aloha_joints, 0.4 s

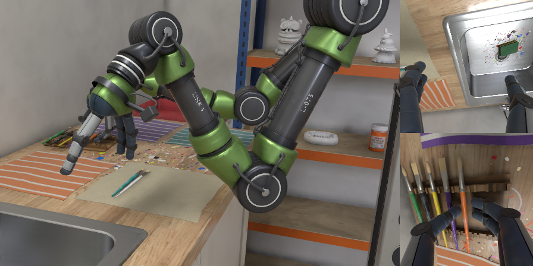R joints -18 34 75 164 54 13, 762 -43 936, 28 -5 -96, -96 -11 -28, 16, tips 0 -17 146, 12 16 147, -12 16 146. L joints 29 16 133 -24 -108 -143, 458 460 1064, 25 0 -97, 22 97 6, 126, tips 0 75 145, 12 -74 147, -12 -74 147. Torso joints 607. Base. Camera 68 1146 1330, 28 -92 -27, -95 -30 5
[0.507, 0.286, 2.330, -0.419, -1.884, -2.498, 1.00, 0.000, 0.075, 0.145, 0.012, -0.074, 0.147, -0.012, -0.074, 0.147, -0.317, 0.592, 1.303, 2.857, 0.949, 0.233, 0.12, 0.000, -0.017, 0.146, 0.012, 0.016, 0.147, -0.012, 0.016, 0.146, 0.607, 0.000, 0.000, 0.000]

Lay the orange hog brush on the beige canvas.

[0.507, 0.286, 2.330, -0.419, -1.884, -2.499, 1.00, 0.000, 0.075, 0.145, 0.012, -0.074, 0.147, -0.012, -0.074, 0.147, -0.317, 0.591, 1.303, 2.856, 0.949, 0.233, 0.00, 0.000, -0.009, 0.146, 0.012, 0.006, 0.147, -0.012, 0.008, 0.146, 0.607, 0.000, 0.000, 0.000]
